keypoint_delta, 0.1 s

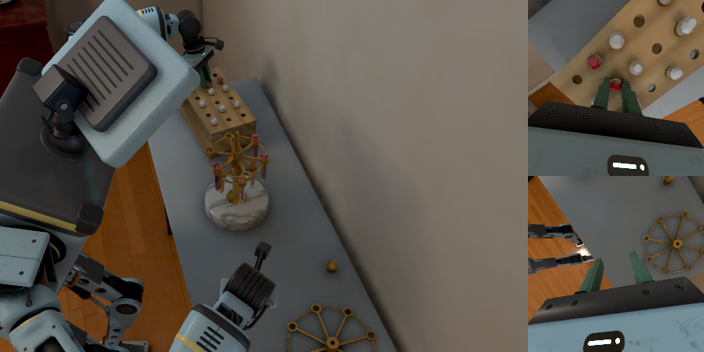R 15 1000 561, 2 90 43, 100 1 -6, 46. L -142 1100 1409, 24 97 -11, -45 1 -90, 20. Base. Camera 1220, 3 74 67, 100 -5 0

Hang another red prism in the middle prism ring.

L500487500509500518491500482 B500500500
